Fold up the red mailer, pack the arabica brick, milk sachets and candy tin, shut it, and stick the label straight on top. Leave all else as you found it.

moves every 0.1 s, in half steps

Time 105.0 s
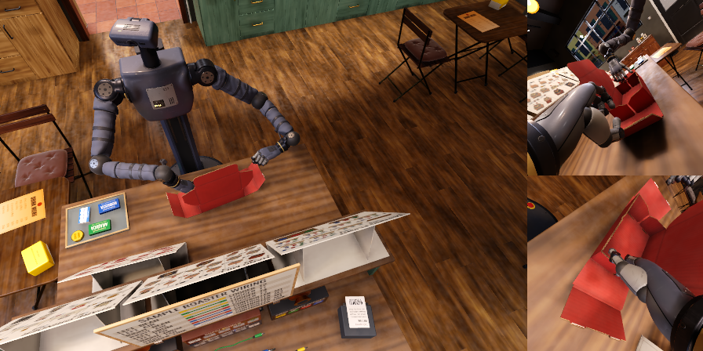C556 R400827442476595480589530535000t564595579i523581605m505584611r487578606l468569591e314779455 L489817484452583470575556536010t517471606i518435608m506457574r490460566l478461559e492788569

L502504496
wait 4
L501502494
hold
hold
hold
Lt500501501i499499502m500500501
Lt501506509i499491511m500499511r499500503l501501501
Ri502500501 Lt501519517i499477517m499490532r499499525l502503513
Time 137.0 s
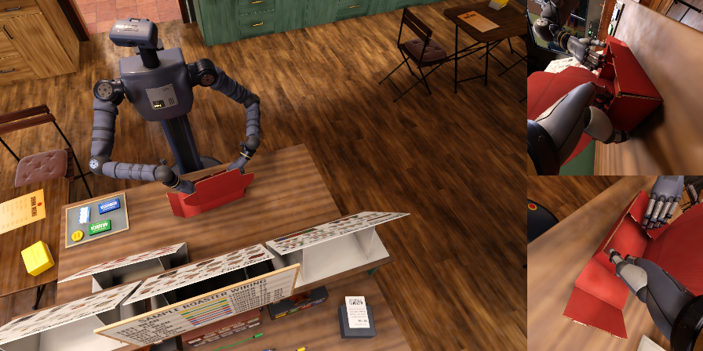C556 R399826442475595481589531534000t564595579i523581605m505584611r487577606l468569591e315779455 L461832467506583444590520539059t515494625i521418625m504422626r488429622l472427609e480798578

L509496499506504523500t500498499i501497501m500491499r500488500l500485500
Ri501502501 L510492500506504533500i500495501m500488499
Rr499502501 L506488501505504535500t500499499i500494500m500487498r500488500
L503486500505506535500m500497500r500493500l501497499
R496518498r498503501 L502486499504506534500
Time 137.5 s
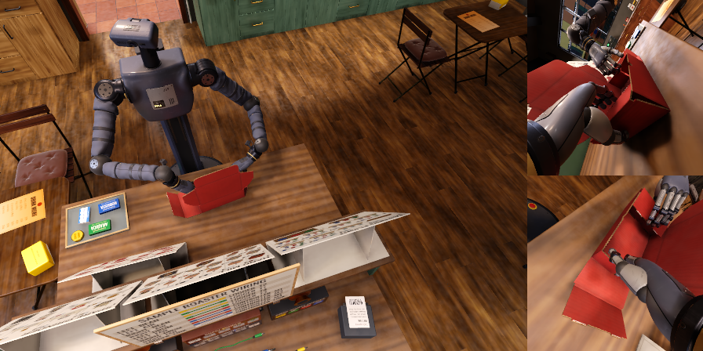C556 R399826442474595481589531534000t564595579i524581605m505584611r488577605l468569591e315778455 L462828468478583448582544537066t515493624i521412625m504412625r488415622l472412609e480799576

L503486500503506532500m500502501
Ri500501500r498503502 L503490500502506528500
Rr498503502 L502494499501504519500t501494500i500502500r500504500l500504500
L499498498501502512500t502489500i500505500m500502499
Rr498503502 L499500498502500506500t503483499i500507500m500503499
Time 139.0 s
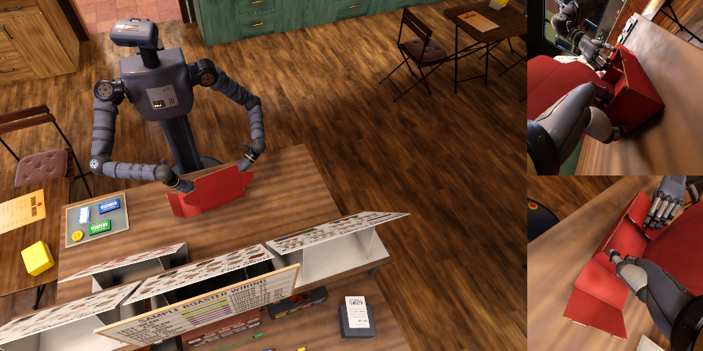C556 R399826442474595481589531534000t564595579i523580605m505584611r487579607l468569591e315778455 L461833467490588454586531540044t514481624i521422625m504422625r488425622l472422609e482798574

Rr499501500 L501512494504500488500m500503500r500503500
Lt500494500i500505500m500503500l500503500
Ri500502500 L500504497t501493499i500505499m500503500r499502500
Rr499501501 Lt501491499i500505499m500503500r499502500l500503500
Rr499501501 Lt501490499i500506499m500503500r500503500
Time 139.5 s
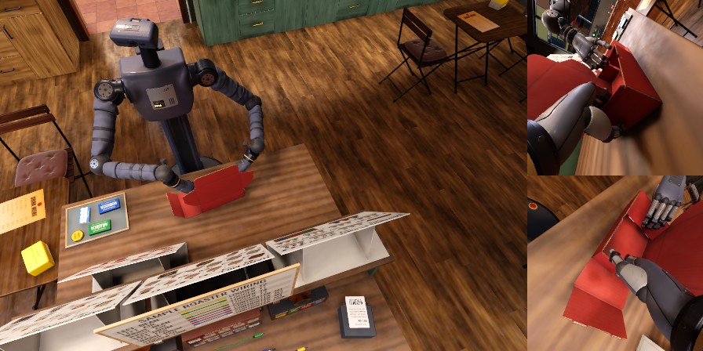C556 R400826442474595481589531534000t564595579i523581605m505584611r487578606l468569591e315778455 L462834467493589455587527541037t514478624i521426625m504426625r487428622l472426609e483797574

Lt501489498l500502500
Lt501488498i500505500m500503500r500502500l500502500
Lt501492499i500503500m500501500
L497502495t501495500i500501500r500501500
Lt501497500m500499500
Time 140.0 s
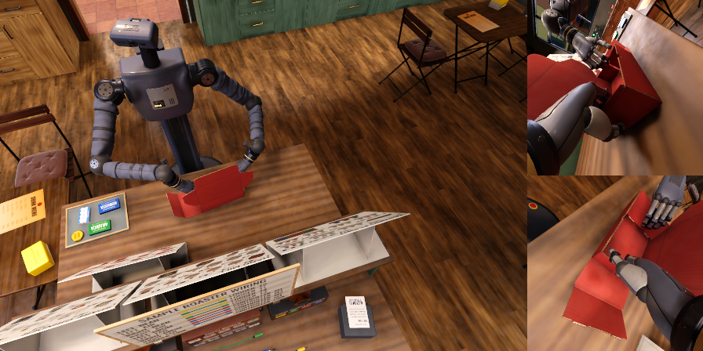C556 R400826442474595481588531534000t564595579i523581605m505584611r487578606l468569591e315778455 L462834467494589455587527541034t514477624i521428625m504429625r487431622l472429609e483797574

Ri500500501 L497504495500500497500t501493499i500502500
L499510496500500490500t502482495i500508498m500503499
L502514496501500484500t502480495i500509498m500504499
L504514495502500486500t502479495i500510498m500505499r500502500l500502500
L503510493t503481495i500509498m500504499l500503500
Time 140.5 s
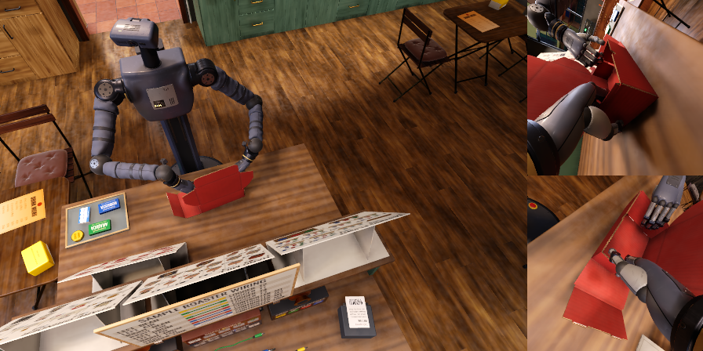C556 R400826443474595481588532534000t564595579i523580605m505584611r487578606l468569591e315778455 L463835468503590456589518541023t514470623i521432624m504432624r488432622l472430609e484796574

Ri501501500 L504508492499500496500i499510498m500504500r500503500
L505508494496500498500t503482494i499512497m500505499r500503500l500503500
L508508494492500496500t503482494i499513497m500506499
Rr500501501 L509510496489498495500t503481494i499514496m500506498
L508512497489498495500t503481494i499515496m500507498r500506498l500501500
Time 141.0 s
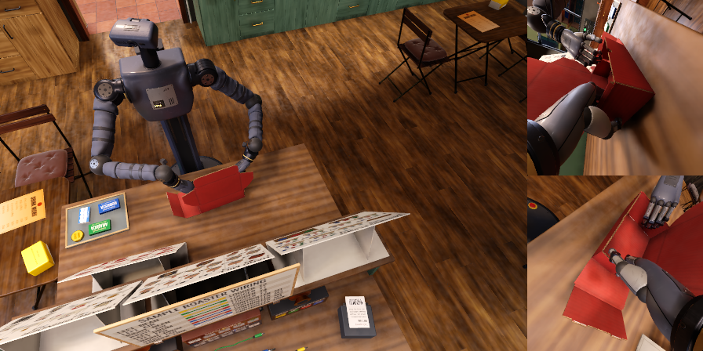C556 R399826442474595481589531534000t564595579i523580605m505584611r487578606l468569591e315778455 L465836467506587451590517541016t513465622i521434624m504434624r488434622l472433609e483796576

Ri501501501 L505514497490498497500t504481494i499516496m500508498l500502500
L504516495492498496500m501509497r500506498
Ri501501501 L503518493492498496500t504485495i500513496m501507497
Rr499502501 L503516493t504489497i500508498m500505498
Lt504494499i500504499m500503499
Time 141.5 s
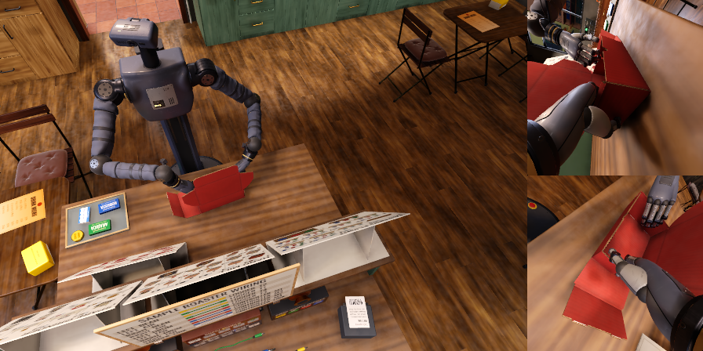C556 R399826442474595481589531534000t564595579i523580605m505584611r487578606l468569591e315778455 L465837467509583445590517541011t513463621i521438624m504437624r487436621l472435609e481797579

Lt504497500i500502500m500502500r501503499
Lt504499501i500501500m500501500
Lt503496499i500503499r501502500
Lt503493498i500505498m500502499
hold
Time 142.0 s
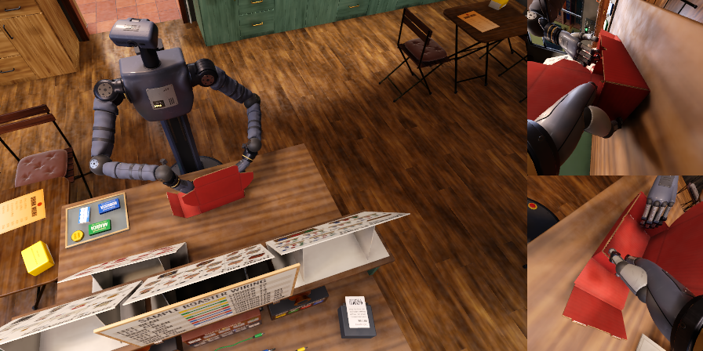C556 R399826442474595481589531534000t564595579i523580605m505584611r487578606l468569591e315778455 L465837467509583445590517540013t514465623i521438624m504437624r488437622l472435609e481798578

Lt502490498i500506499m500504499l500503500
Ri502501501 L502510496500500500500t502491498r500503499
L500516497496498498500
L502522499490498497500t502490497i499506498m500504499l501501500
L500524500487498495500l501502500
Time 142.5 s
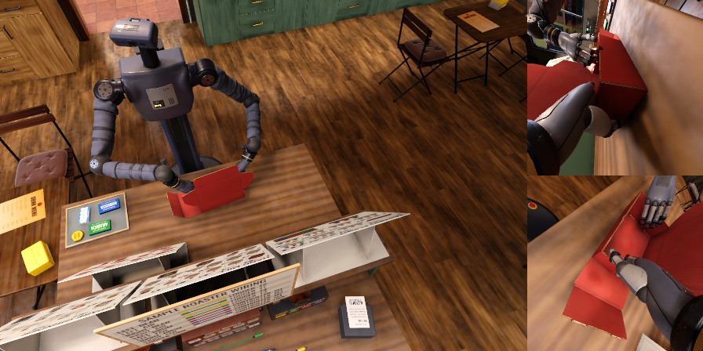C556 R399826442474595481589531534000t564595579i523580605m505584611r487578606l468569591e315778455 L465838467511580441590518540011t514465623i521440624m504438624r488437621l472436609e480798580

L500524500485496493500
Ri501502501r499501500 L500526500484496492500t503488496i500504499m500502500r500501500
R499514498 L501530502481498491500m500501500r500501500
L500534503477500489500
L498538504477500489500r500501500
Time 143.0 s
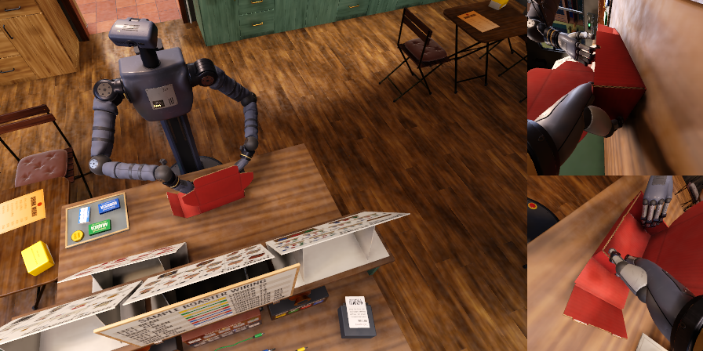C556 R399826442474595481589531534000t564595579i523580605m505584611r487578605l468569591e315778455 L466837466519572433589516543008t517464623i521443623m504440624r488438621l473437610e476799584

Lr500501500
Lt499488496i500501500m500501500
Li500502500r500502500
Lt498488496l499502500
L493538507t498488496m500501500
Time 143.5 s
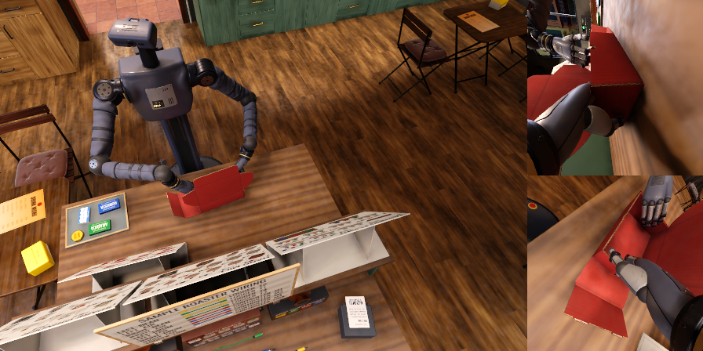C556 R399826442474595481589531534000t564595579i523580605m505584611r487578605l468569591e315778455 L466836466523568431591510540007t519463623i521442624m504440624r488440622l473438610e476800584

L496534505494498509500i500503499r500502499
R500502500501498504500 L498528501496498508500t498488496m500502500l500502499
R492466499503494490500r500501501 L498522497496498508500t498488496
R484436499507492478500r500501501 L499516496494500502500
R479440495509494471500i500499500r501500500 L501514494i500504499r500502499l501502500
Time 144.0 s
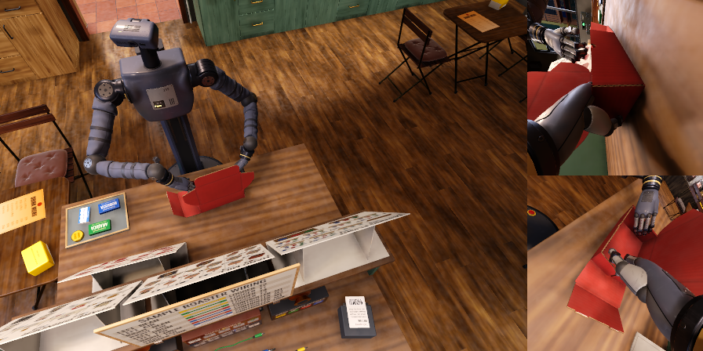C556 R397818442485597483590520538000t564595579i524582606m505584611r486579607l468569591e309777455 L466837466522572434590511542006t517462623i521442624m504440625r488439621l472438609e476800584

R477468492512496469500i499499499r500499499 Lm500503499
R478490486516498467500 Lt500488496
R478502486517500466500 L501514494
R477508485519502467500e448514530 L501514494493502497500r500501500l500502499
R477508485517502468500
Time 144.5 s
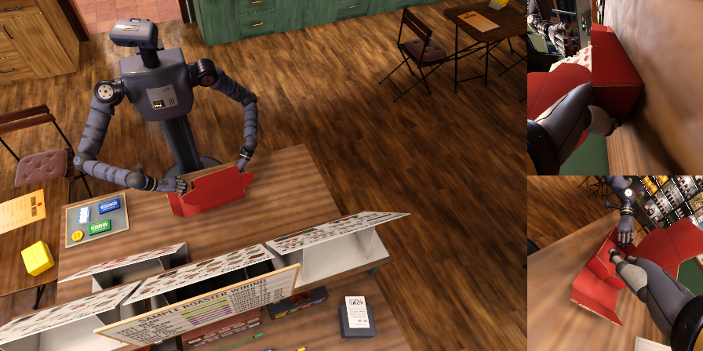C556 R391816440516599497591487539000t564595579i523581605m505584611r486578605l468569591e294780462 L466837466522571433590511542006t517462623i521442624m504441625r488439621l473438609e476800584

R478508486517502468500 L502514496
R479510488517502466500 Lr500502499l500501500
R478508486516502467500 Lt499487496
R478508486517500468500
R481508487515500472500
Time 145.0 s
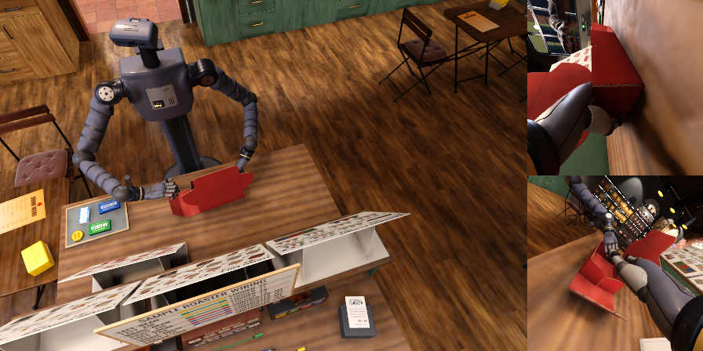C556 R386817438544589511582454534000t564595579i523581605m505584611r486578605l468569591e286786470 L466837466522571433590511541006t517462623i521442624m504440625r487439621l472437609e476800584

R486508490513502476500
R491506494508502484500
R497506495506500491500
hold
hold
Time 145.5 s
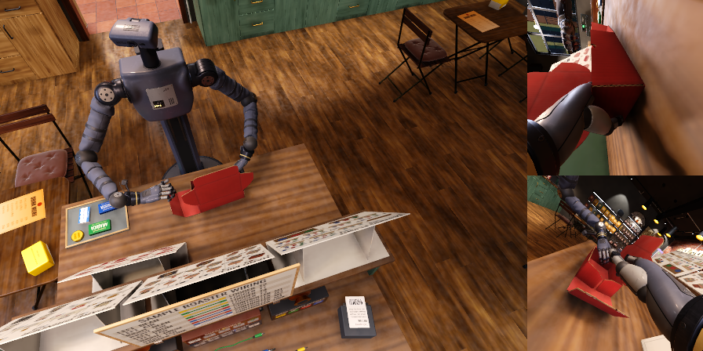C556 R384817437554583516577444530000t564595579i523581605m505584611r486578605l468569591e286790474 L466837466522571433590511541006t517462623i521442624m504440625r487439621l472437609e476800584

R502502499500500500500
hold
hold
Rt501500501i500500501
Rt509487509i499503508m500502501r500500501 Ll499502500
Rt510457528i499512517m499507507r501505506l500503504
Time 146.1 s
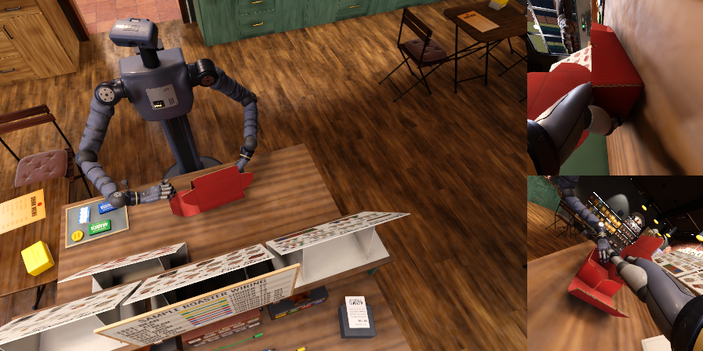C556 R384817437554583516577444530000t569589584i523583610m505585612r486579606l468569591e286790474 L466837466522571433590511541006t517462623i521442624m504440625r487439621l472437610e476800584

Rt488426541i498521517m499513511r501515513l502513512 Lt498487495
Rt449409535i499525508m499519511r501520514l502530512 Ll500503499
Rt443432519i499511503r500522509l503531506
Rt462461503m500508503
Rt487484497i500498501l502505499 Lr500501500
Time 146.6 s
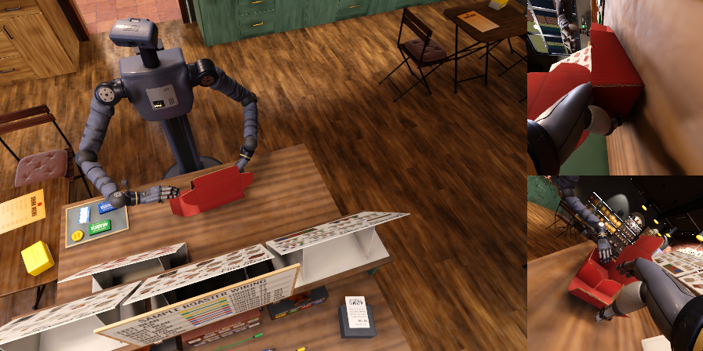C556 R384817437554583516577444530096t521491624i521606624m504606625r487606621l471603603e286790474 L466837466522571433590511541006t517462623i521442624m504440625r487439621l472438609e476800584

Rt493494498l501501500
R504508499500500503500t494505501i500495501m500495500r500495500l501498501
R513530505495500511500l500498501 Lr501502499
R524550510493502517500t499505501i500494501m500495500r500495500l500498501 Ll501502500
R529558514494502519500t500504501m500499500r500497500l500499501
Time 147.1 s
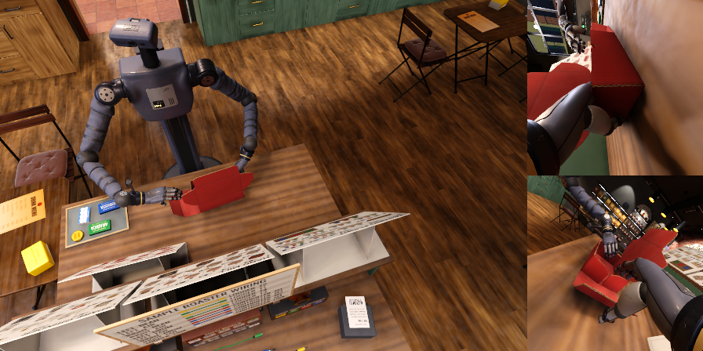C556 R386823438548587513581450531092t515494625i521600625m504601625r487602621l472600605e288791474 L466837466522571433590511541006t517462623i521442624m504440625r488439621l472438609e476800584

R529552514494502516500t500499500i500499500m500499500r500499500l500502499 Lr500501500
R531542512495500513500t500499500m500499500r500499500l500499500
R531532512495500511500t500499499
R535520512m500499500e519502492 Ll500503499
R536512513 Lr500502499
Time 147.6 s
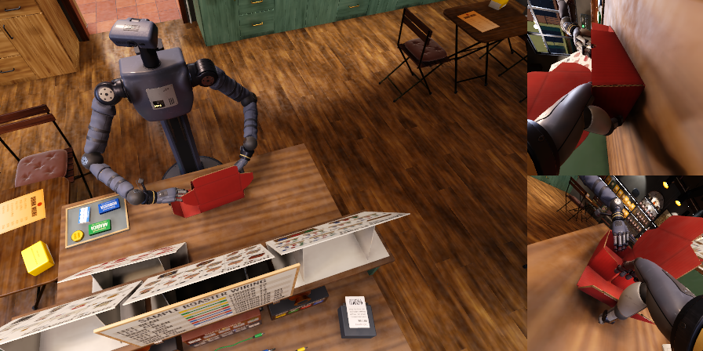C556 R395833442539592509586460533091t515494624i521599625m504600625r487600621l473596606e293793473 L466837466522571433590511542006t517462623i521442624m504440625r488438622l472437610e476800584

R539508514
R538502515 Ll500502500
R526490509502500499500
R515478504503500493500 Lr500501500
R510468500506500484500t500502501 Ll500503499
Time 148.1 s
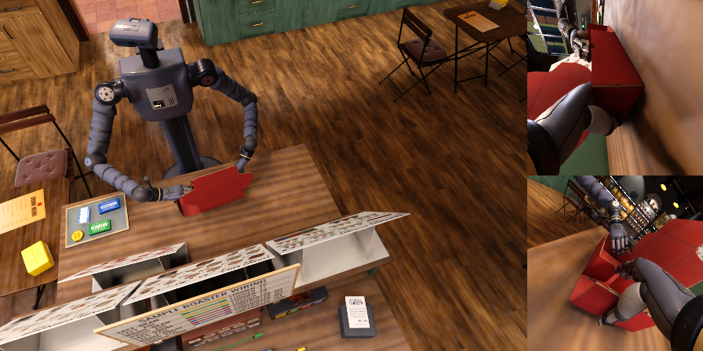C556 R401830445542590510584457532094t515491623i521599625m504599625r487600621l473596606e297794472 L466837466522571433590511541006t517462623i521442624m504440625r488438622l472437610e476800584

R508464501510500476500t500504501
R506468501512500472500t500506502 Lr500502499
R504472499512500469500t501508502
R502476499511500467500t501509503
R504474499511502467500t501511503 Lr500501500
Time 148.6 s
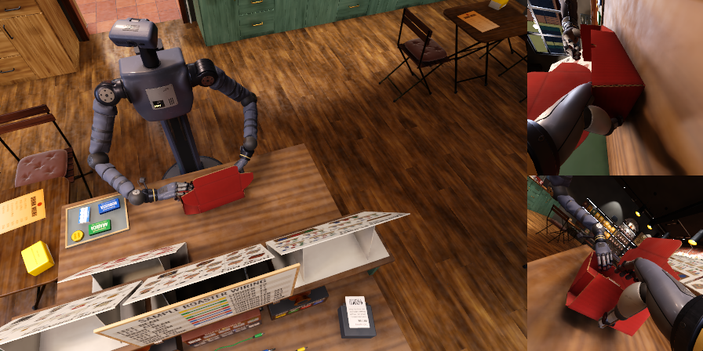C556 R402821445563575518570434527096t514489623i521599625m504599625r487600621l473596606e296798477 L466837466522571433590511542006t517462623i521442624m504440625r488439621l472438609e476800584

R512470504511502470500t502512503
R523468508509502471500t502513503
R531472510505506472500t502512502
R535482512501510477500 Lm501502499r500502500
R537492511498512484500e515520524
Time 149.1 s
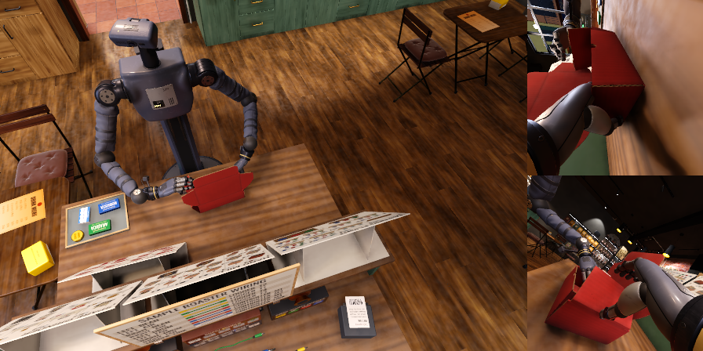C556 R407813447578560517557420522083t515501626i521599625m504599625r487600621l473596606e300804483 L466837466522571433590511542006t517462623i521442624m504440625r488438622l472438609e476800584

R536496509497510490500t501500500
R522500504498506494500t500497499 Lm500502499r500503499
Rt500496499
Rt499494499 Ll501502500
Rt499494499
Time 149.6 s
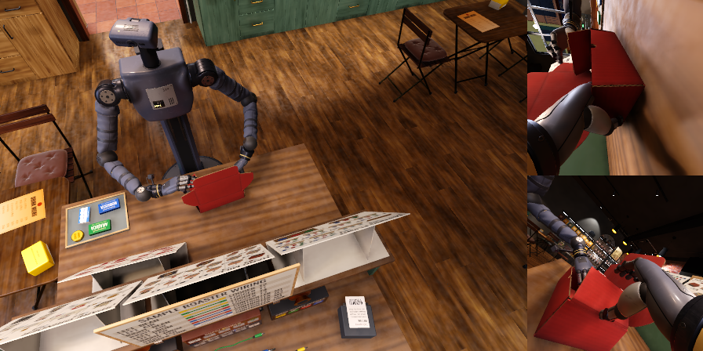C556 R411812449581557513554418520086t516499625i521599625m504599625r487600621l473596606e301806486 L466837466522571433590511542006t517462623i521442624m504440625r487439622l472437610e476800584

Rt499493499
hold
Rt500497500
Ll500502499
hold
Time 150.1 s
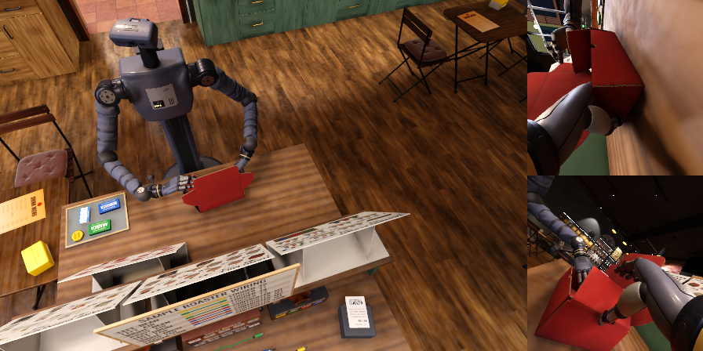C556 R411812449582556513554418520093t515492624i521599625m504599625r487600621l473596606e301806486 L466837466522571433590511542006t517462623i521442624m504440625r487439622l472438610e476800584

Rt500502500
R502504499500500497500t500501500i500494500m500494500r500494500l500494503
R499514496502502489500i500488500m500488500r500488500l500488503 Ll500501500
R499522496504504482500i500488500m500488500r500488500
R505526497501506487500i500489500m500488500r500489500
R508524497498506497500t501509502i500501500m500503500r500499500l500504500
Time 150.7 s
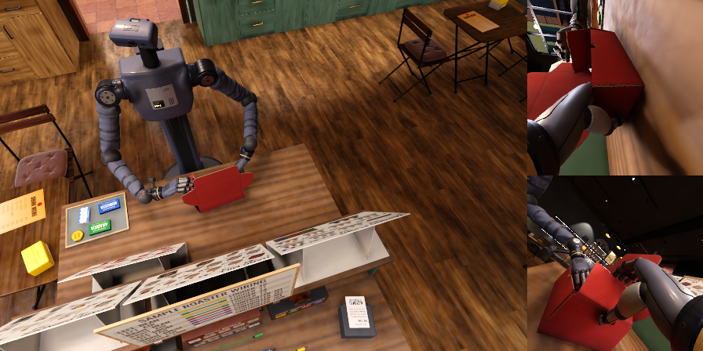C556 R411815448587549511547413518080t514492624i521586625m504586625r487587621l473585609e304809490 L466837466522571433590511542006t517462623i521442624m504440625r487439622l472437609e476800584

R508522497497506502500t501511502m500505500 Ll500502500
R508526497495504506500
R509526496494504512500t501505501i499496501 Lr501503499
R512522496491504519500t501505500m500499500r500498500l500499500 Ll500503499
R512520496487504526500
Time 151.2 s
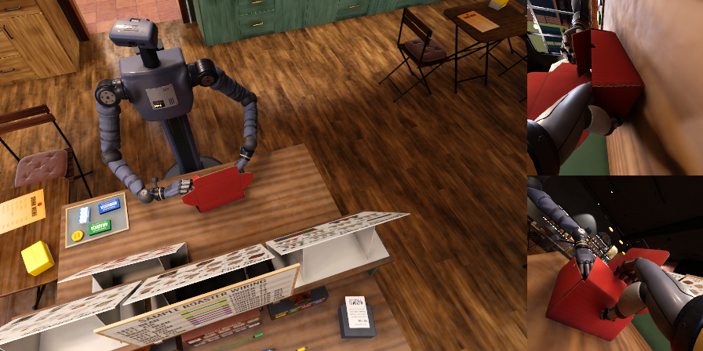C556 R412821448582556504554419521075t515500625i521590626m504591625r487588621l473589609e303809491 L466837466522571433590511542006t517462623i521442624m504440625r488439622l472437610e476800584

R512518499485502530500i500497500e476474463 Lr500502499
R512518499486502532500t500502500i500497500m500498500r500499500l499501499
R509518499488502528500t500502500i500497500m500498500r500498500l499501499 Ll501502500
R508514497491502519500t500502500i500497500m500497500l499501499
R505508497494500512500t500503500i500497500r500498500l499502499
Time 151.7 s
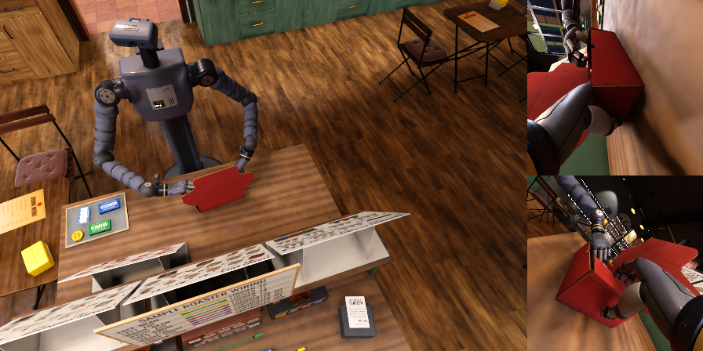C556 R414825448566575495573437529068t515505625i521588626m504588625r487585621l473583611e299803482 L466837466522571433590511542006t517462623i521442624m504440625r488439622l472437610e476800584

R503504498i500496500m500498500r500498500l499502498
Rt500503500m500498500r500498500l499502498 Ll500502499
Ri500496500m500498500r500497500l500500498
Rt500503500i500496500m500498500l500499499
Rm500498500r500498500 L502502499500500500500m500501500l500501500
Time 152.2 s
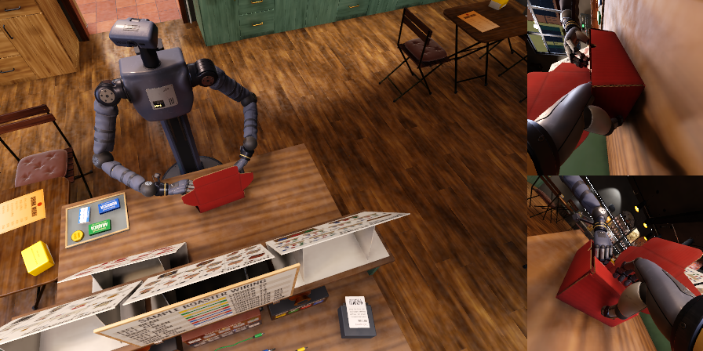C556 R414826448565576494574439530063t515507625i521585626m504585625r487582621l473583609e299802481 L466837466522571433590511542006t517462623i521442624m504440625r488439622l472437609e476800584

Ri500496500m500498500l500499500
Rt500503500r500498500l500499500 Lt499485494i499506498m500503499
Rt500504500i500496500m500498500l500498500 Ll500502500
hold
Ri500496500r500499500 Lt499484494
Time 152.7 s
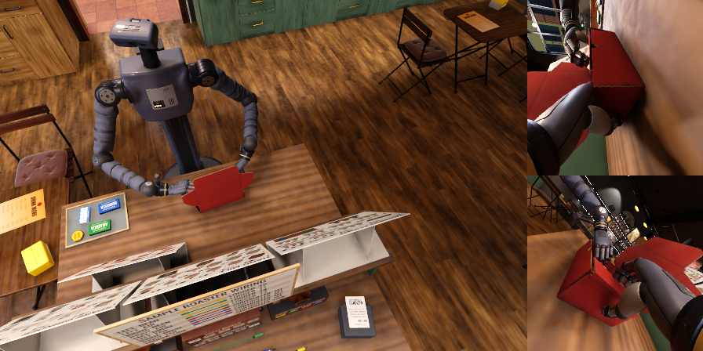C556 R414826447564576494574440529060t515508625i521584626m504583625r487579622l473581609e299802481 L466837465522572434590510542006t516462623i521442624m504440625r488439622l472437610e477799584

Rt501504500m500499500r500499500 L499506498494502499500t501475488i500511496m500506498r501504499l501503499
R500498500i500496500 L497512500489502498500t501472486i500513495m500507497
Rr500499500l500499500 Lt502471486
Rt500505500i500496500m500499500r500499500 L498514501i499512495
Rt500505499i500495499m500498499r500498500l500498500
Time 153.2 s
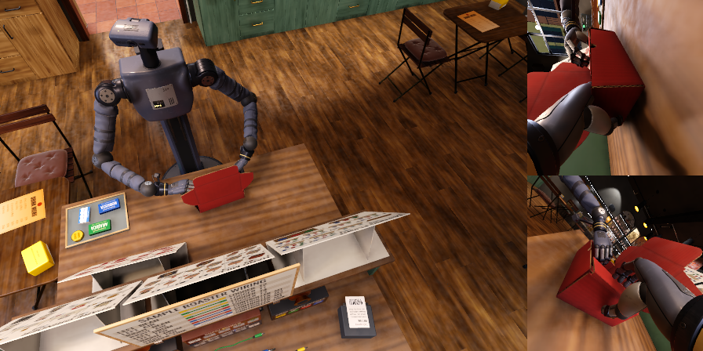C556 R414825448565576494574440529059t515509625i521583626m504582625r487578622l473580609e299802481 L466837465522570432590511542004t516461623i522443624m504441625r488439622l472437609e476800584

Lr500504498
Rt500506500m500498500r500498500
Rt500507500i500495500m500497501r500497500l500497500
Rt500508500i500495500m500497500r500497500
R501500502i500494500l500497500
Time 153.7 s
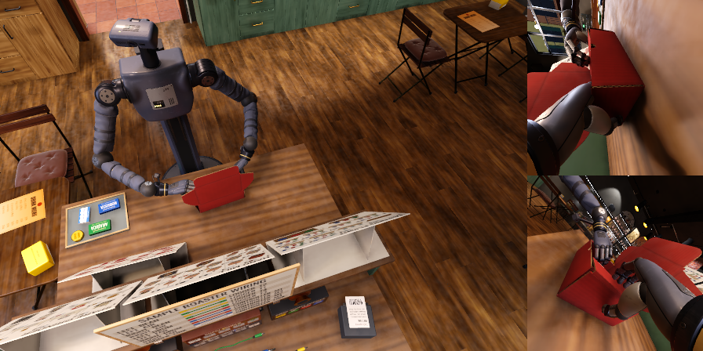C556 R414826447565576494574440529054t515511625i521580625m504578625r487575622l473577609e299802481 L466837465522571433590511542004t516461623i521443624m504441625r488439621l472437609e477799584

Rm500498500r500498500l500498500
Rt500507499i500494500m500498500r500498500l500498500
Rr500498500l500498500
Rm500498500r500498500l500498500
Rt501505500m500499500
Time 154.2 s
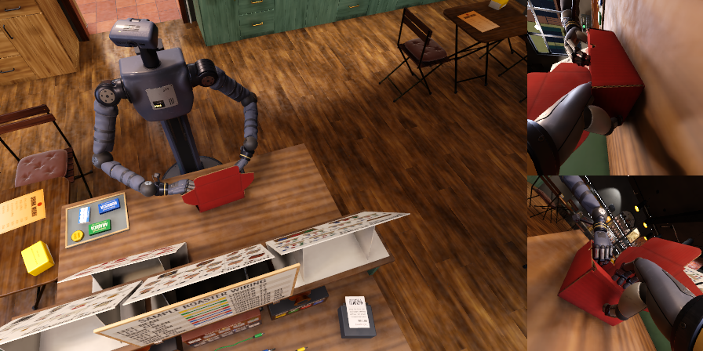C556 R414825448564576494574440529049t515512624i521578626m504575625r487572622l472574609e298802481 L466837465522571433590511541004t516461623i521443624m504441625r488439621l472437609e477799584

Rt501503500i500497500
R504506499496500505500t501508500i500495500
R508516501488502521500
R508524501480504531500t501510499i500494499m500498500r500498500l500498500
R510526500477504533500i500494499m500497500r500497500l500497500
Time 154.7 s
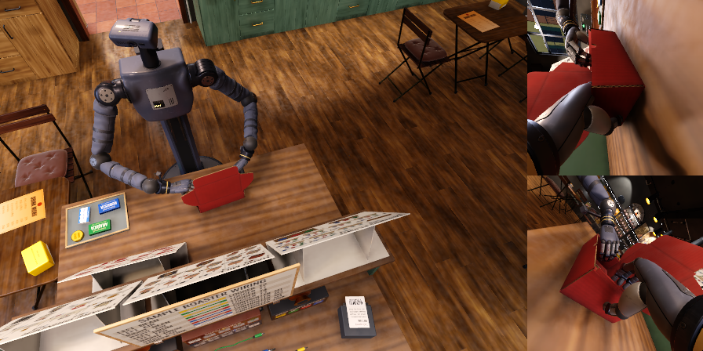C556 R414828448557582489580449532046t515515624i521576626m504575625r487571622l472573609e298799477 L466837465522571433590511542004t516461623i521443624m504441625r488439621l472437609e477799584

R509526499480504531500t501506499i500493499m500496500r500497500l500497500
R508522497483504524500t501504500i500494499r500497500l500497500
R505516497489502515500t501504500i500495500m500497500 L498512501492502499500
Rt501506500i500495500m500497500r500497500l500497500
R500504497500500503500
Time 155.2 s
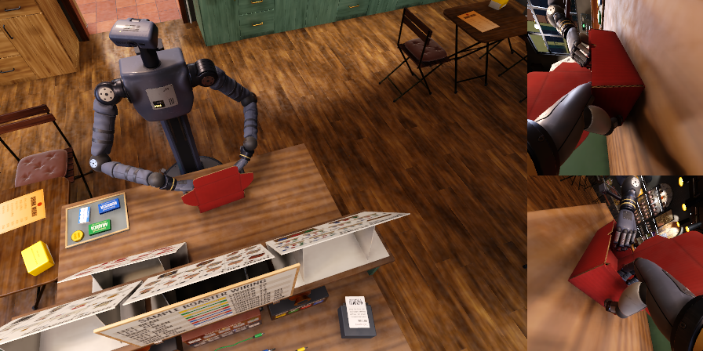C556 R415833447538589475589472536033t516522624i521569625m504569625r487566622l472568609e301796473 L466837465522571433590511542004t516461623i521443624m504441625r488439621l472437609e476799584

Rt500504500i500496500m500498500r500497500l500497500
Rt500502500m500498500r500497500l500497500 Lt503471485r500503499l500502500
Rt500501500i500498500
R503506500497500502500t501506499i500496499m500498500
R502512499490498510500t501514497i499493498m500497499
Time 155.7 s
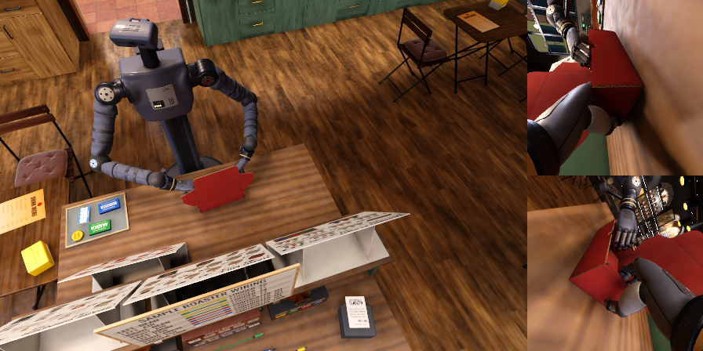C556 R415833447537589474589473536029t515523624i521567625m505567625r487563622l472564609e301796473 L466837465522571433590511542004t516461623i521443624m504441625r488439622l472437610e476799584

R500514497488498514500t501515497i499493498r500498499 Ll500504499
R499512496491498511500t502516496i499491498m500495499r500498499l500498500
R500510493i500491498r500498499
R499508491497500502500t502514497i500490498m500495499l500498500
R496508491496502501500t502514496i500489497m500495498r500498499l501498500
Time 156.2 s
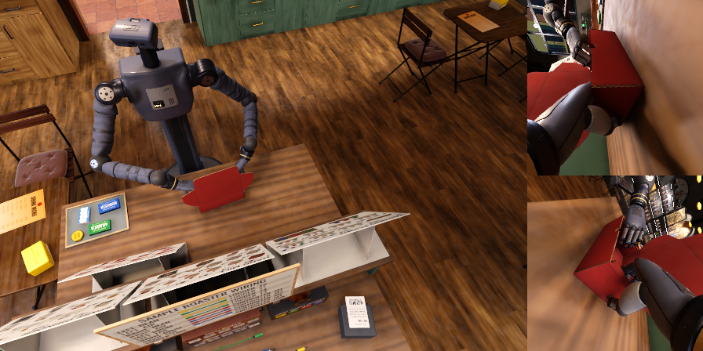C556 R414834446531590468591482538019t515530623i521564625m504564625r487562621l472563609e302795472 L466837465523571433590511542004t516461623i521443624m504441625r488439622l472437609e476799584

R493508490492502499500t502515496i500488497m500494498
R493510490489502495500t502515496i500487497m500493498r501497499l500498500
R496512491489502495500t501510498i499488497
R496514491490504497500t501506499i499491498m500495499l500499500
R499518491490504497500t501501500i499494498m500497499r500499500l501499500
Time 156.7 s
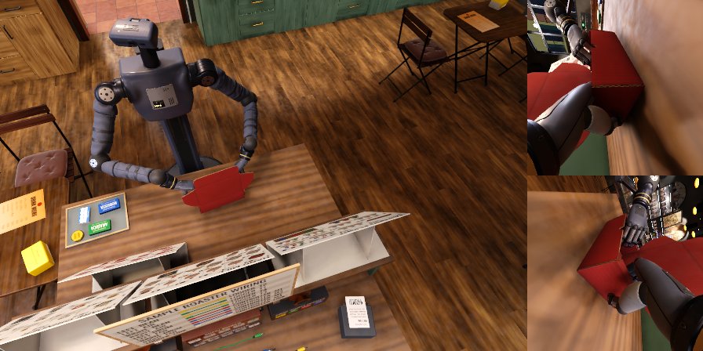C556 R413835445534585461590482539013t515534622i521561625m504562625r488562621l472561609e300797474 L466837466523571433590511542004t516461623i521443624m504441625r488439622l472437609e476800584

R499518491492502499500t501498501i500497499m500498499r499500500
R497516492t501497501i500498499
R495514493498502501500t501496501i500499500m500499500
Ri500499500m500499500
R495508493t500497500i500499500m500500501r501501500
